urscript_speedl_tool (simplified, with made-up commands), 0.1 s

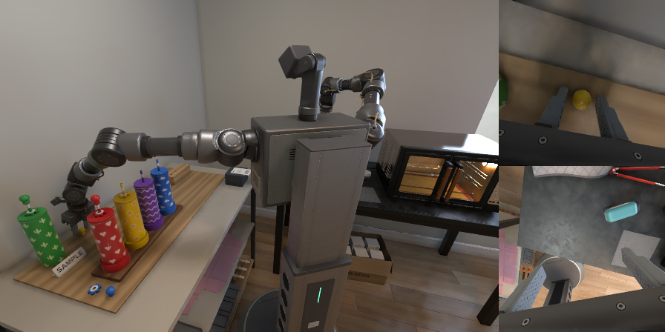R 450 418 1355, 0 100 0, 97 0 24, 110. L -714 660 767, -24 97 5, 24 1 97, 42. Base. Camera 1532, 0 43 90, 100 0 0

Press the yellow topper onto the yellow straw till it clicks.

right: speedl(in_tool([0.000, 0.000, 0.000, 0.00, 0.00, 0.00]), a=5)
right: rq_move(0)
left: speedl(in_tool([0.000, 0.000, 0.000, 0.00, 0.00, 0.00]), a=5)
left: rq_move(159)
set_base([0.000, 0.000, 0.00])
